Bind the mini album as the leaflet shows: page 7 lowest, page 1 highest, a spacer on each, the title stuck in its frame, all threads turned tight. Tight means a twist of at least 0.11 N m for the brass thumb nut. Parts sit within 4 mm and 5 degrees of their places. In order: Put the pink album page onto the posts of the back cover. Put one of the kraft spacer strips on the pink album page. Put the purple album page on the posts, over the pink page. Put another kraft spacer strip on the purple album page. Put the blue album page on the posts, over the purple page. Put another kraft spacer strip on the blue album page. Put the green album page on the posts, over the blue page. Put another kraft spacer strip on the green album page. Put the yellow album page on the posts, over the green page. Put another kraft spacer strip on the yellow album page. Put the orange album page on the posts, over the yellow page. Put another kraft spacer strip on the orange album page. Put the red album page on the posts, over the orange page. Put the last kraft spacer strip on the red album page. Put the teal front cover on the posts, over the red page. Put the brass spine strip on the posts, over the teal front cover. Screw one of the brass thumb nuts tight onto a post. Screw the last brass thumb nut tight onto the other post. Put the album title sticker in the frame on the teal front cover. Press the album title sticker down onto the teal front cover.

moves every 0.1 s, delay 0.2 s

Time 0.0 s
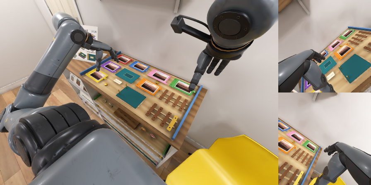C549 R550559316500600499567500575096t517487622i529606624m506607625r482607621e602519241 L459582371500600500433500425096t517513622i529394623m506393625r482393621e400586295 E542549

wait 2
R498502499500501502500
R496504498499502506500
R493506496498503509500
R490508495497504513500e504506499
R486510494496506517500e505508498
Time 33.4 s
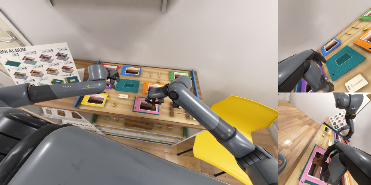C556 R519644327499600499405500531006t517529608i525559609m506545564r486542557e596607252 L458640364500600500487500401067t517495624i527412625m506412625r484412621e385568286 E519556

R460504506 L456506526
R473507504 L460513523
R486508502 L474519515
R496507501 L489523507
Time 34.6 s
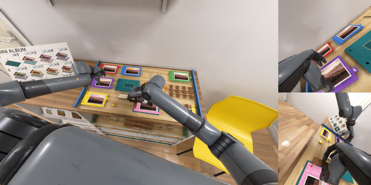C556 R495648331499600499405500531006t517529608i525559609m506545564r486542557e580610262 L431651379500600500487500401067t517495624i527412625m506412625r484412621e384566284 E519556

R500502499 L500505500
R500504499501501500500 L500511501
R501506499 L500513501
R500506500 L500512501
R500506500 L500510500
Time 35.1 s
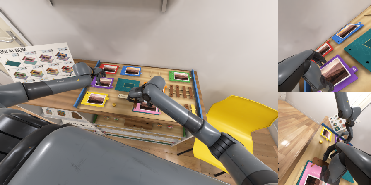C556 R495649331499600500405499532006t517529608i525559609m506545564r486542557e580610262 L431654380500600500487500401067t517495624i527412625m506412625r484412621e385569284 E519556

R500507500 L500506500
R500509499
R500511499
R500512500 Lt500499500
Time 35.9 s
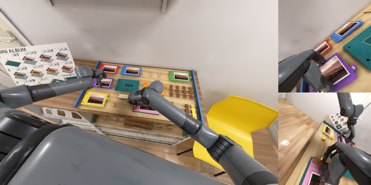C556 R494658331499600500405499532006t517529608i525559609m506545564r486542557e579612260 L431657380500600500487500401067t517495624i527411625m506411625r484412621e386572284 E519556

R500505500
hold
hold
hold
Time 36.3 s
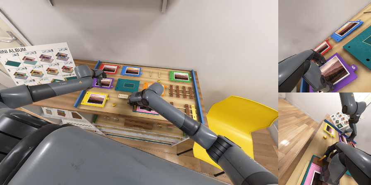C556 R494661331499600500405499532006t517529608i525559610m506545564r486542557e578612259 L431657380500600500487500401067t517495624i527411625m506411625r484412621e386572284 E519556

Rt501504498i499496498 Lt500495500i500504500m500505500r500505500
Rt500499500i500499500
Ri500501500
Rt500498500i500502500 Lt500496500i500504500m500505500r500505500
Rt500497500i500503500 Lt500496500i500504500m500505500
Rt500494501i501509500m500499505r500499504 Lt500496500i500504500m500501500
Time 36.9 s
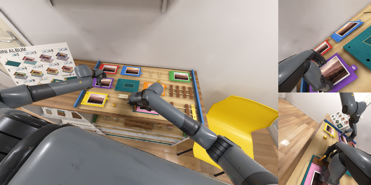C556 R494661331499600500405499532007t517528608i525559610m506545564r486542557e578612259 L431657380500600500487500401061t517492624i527415625m506415625r484416621e386572284 E519556

Rt501497500m500500506r500499505 Lt500498500i500501500r500503500
Rt500499500m500500506r500499505 Lt500493500i500502500m500503500r500502500
Ri500501499m500500506r500499506 Lt501488499i500505499m500504499
Rm500499505r500499505 Lt501487499m500505499
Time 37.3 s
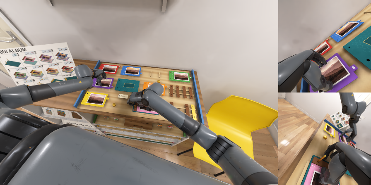C556 R495661331499600500405499532015t517524608i526566610m506544568r487541560e578612259 L431657380500600500487500401058t517491624i527418625m506415625r484420621e386572284 E519556

Rt500501500m500499504
Rr500500502
hold
Lt501487499
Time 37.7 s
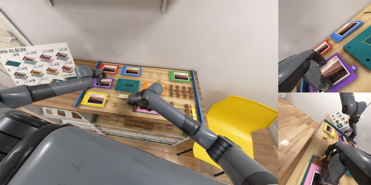C556 R495661331499600500405499532014t517525608i526567609m506544574r487540566e578612259 L431657380500600500487500401058t517490624i527417624m506414625r485421621e386572285 E519556

hold
R500494500t500498499i500502500 L500499500
R500485500 L500496500
R501472501t500499500 L500489500
R502460501 L501481500
R511458504 L505472497
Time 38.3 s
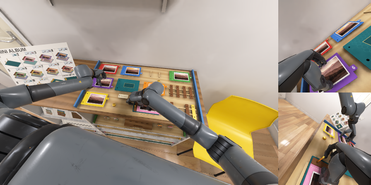C556 R495658331499600500405499532016t517524607i526569609m506544575r487540567e579612260 L431656380500600500487500401058t517490624i527417624m506414625r485421621e385572284 E519556

R524466510 L513464492e495469500
R536479515499500500500 L524468486e497474501
R543490518 L535481480
R546498519 L542492476
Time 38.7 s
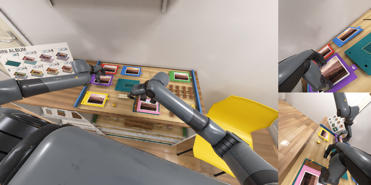C556 R500642333499600501405499532016t517524608i526569609m506544575r487540567e584608263 L433645378500600500487500401058t516490624i527417624m506414625r485421621e384562284 E519556

R545500520 L543498475
R544500520 L543500475
R545499519500499500500 L543500475
R546500519 L543499475
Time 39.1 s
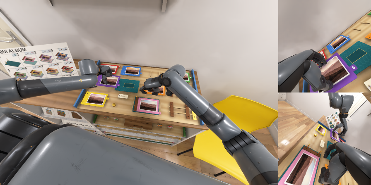C556 R519640341499600500405499532016t517524608i526569609m506544575r487540567e591603262 L450640369500600500487500401058t516490624i527417624m506414625r485421621e384564284 E519556

R546500519 L544500475e513528510
R545500519 L544500475
R545501519 L543500475
R541509518 L543500474
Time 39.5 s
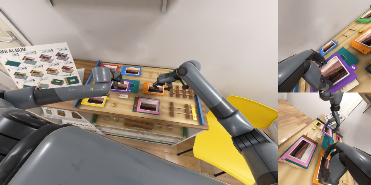C556 R539639350499600500405499531016t517524608i526569609m506544575r487540567e596599263 L469640358500600500487500401058t516490624i527417624m506414625r485421621e388576287 E519556

R534523514 L543500475499501500500
R522530509 L543500475e530528514
R511528504 L543500475e533526514
R503521501 L543501475e536526512
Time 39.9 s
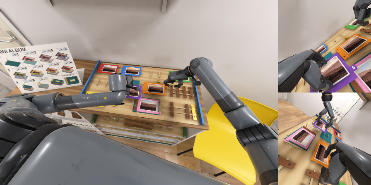C556 R556644357499600500405499531016t517524608i526569609m506544575r487540567e597595266 L487639347500600500487500401058t516490624i527417624m506414625r485421621e398590292 E519556

R500514500 L542501475e538525511
R499507499 L537503478e535521508
R500503499 L528506483e527515504
L517507490e516508501
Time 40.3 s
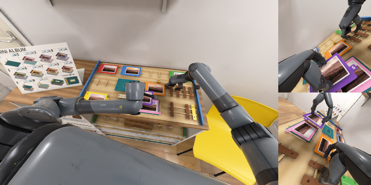C556 R559654358499600500405499531016t517524608i526569609m506544575r487540567e595597267 L506640336499600499487499401058t516490624i527417624m506414625r485421621e414602298 E519556

L507508495e506504499
L501506499e501502499
L500503500500500499500e500501499
hold
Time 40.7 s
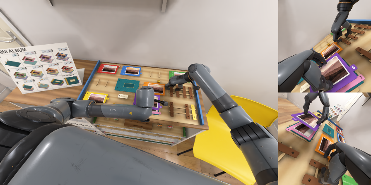C556 R559655358499600500405499531016t517524608i526569609m506544575r487540567e594597267 L515643331499600499486499401058t516490624i527417624m506414625r485421621e421606299 E519556

hold
R500500500
hold
hold
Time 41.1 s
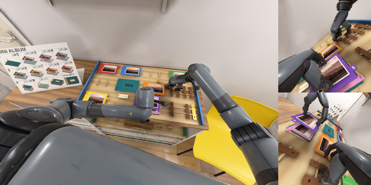C556 R559655358499600500405499531016t517524608i526569609m506544575r487540567e595597267 L515644331500600499487499401058t516490624i527417624m506414625r485421621e421606298 E519556

R500505500500499500500 L500503500500499501500
R500511500 L500506499
R500513500 L500506500
R499512500 L500506500
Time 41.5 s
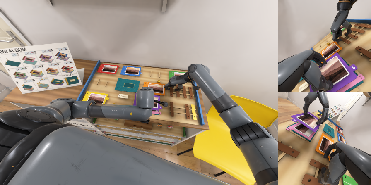C556 R559656358499600500405499531016t517524608i526569609m506544575r487540567e594597267 L515644331499600499487499401058t516490624i527417624m506414625r485421621e422606298 E519556

R500509500 L500506500
R500505500 L500507499
R500502500 L500509500
L500510500
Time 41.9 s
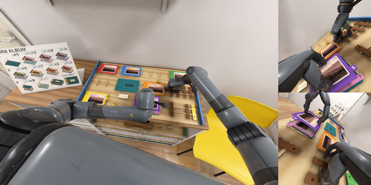C556 R559661358499600500405499530016t517524608i526569609m506544575r487540567e593598268 L515647331499600499487499401058t516490624i527417624m506414625r485421621e422607298 E519556

R500500500 L500510500
L499511500
L500511500
L500510499
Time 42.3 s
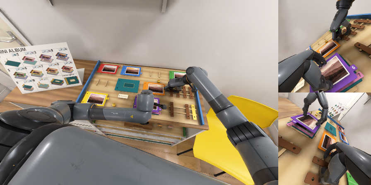C556 R559661358499600500405499531016t517524608i526569609m506544575r487540567e592598268 L515652331499600499487499401058t516490624i527417624m506414625r485421621e422608296 E519556

L500508499
L500505500
Le500498503
hold
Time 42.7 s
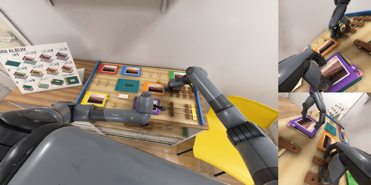C556 R559661358499600500405499531016t517524608i526569609m506544575r487540567e592598268 L515656331499600499487499401058t516490624i527417624m506414625r485421621e421608295 E519556

hold
hold
Rt500505500i499495500 Lt501489499i500505500m500505499r500499500
Lt501495500i500501501m500502500r500496500
Lt500502500i500496500m500498500r499492500
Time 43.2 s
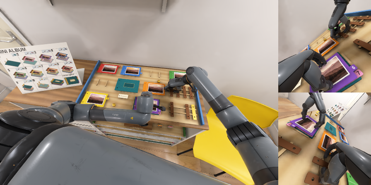C556 R559661358499600500405499531016t517524608i526569609m506544575r487540567e592598268 L515656331499600499487499401058t516490624i527417624m506414625r485421621e421608296 E519556

Ri499495500 Lt500505500i501495500m500498500r499491500
Ri499495500 Lt500506500i501494500m500497500
Rt500501500 Li500497500m500498500
Rt500502500i499495500 Lt500502500m500499500
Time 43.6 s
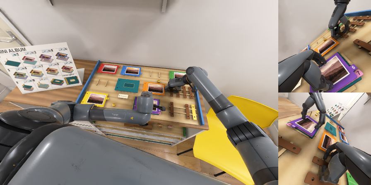C556 R559661358499600500405499531008t517529608i525563609m506544575r487540567e592598268 L515656331499600499487499401063t517492624i527413625m506413625r484413621e421608296 E519556

Rt500503500i499495500
Rt500500499i500499499
Rt501503497i500497497m500500498r500500498
Rt501507497i499494496m500500497r500500497
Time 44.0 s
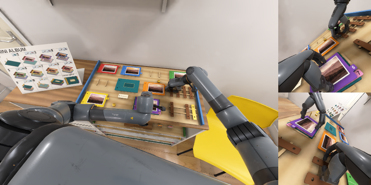C556 R559661358499600500405499531006t517529609i525559610m506544575r487540567e592598268 L515656331499600499487499401067t517495624i527412625m506411625r484411621e421608296 E519556

Rt501507497
Rt501508497i499492496m500500497r500500497
Rm500500497r500500497
Rm500500497
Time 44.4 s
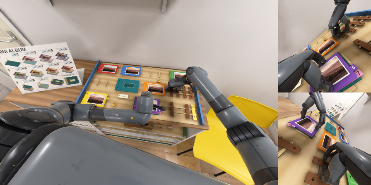C556 R559661358499600500405499531006t517529607i525559609m506544572r487540564e592598268 L515656331499600499487499401067t517495624i527412625m506411625r484411621e421608296 E519556

Rm500500497r500500497
hold
Rm500500497r500500497 L500494500
L500483500
R500498500m500500497r500501498 L498472505
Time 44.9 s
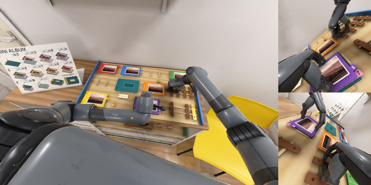C556 R559661358499600500405499531006t517529608i525559609m506544568r487541560e592598268 L515656331499600499487499401067t517495624i527412625m506411625r484411621e421608296 E519556

R500495500 L495463514
R500488500 L490466526
R500480500t502509497m500501499r500501499 L486480538e490483513
R494472498 L483492547e488481512
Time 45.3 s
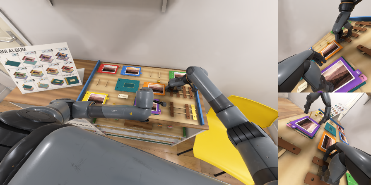C556 R559660358499600500405499531006t517529608i525559609m506544565r487541558e593598268 L514645334499600500487500401067t517495624i527412625m506411625r484411621e421606298 E519556

R482465493 L481497550
R470470487 L481499549
R459484482 L482500548501500500500
R453495479 L481499549
